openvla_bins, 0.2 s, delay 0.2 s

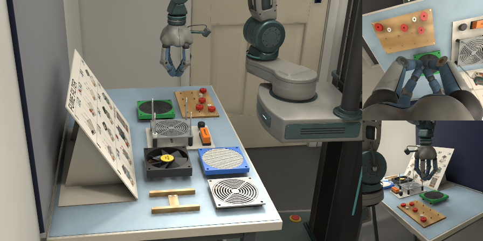R -17 -166 1589, -2 90 43, -75 28 -60, 8, tips 0 -13 157, 14 0 157, 0 14 157, -14 0 157. Base. Camera 696, 1 -90 -44

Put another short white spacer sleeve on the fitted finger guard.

111 145 92 128 128 128 0 128 128 128 128 128 128 128 128 128 128 128 128 128 128 128
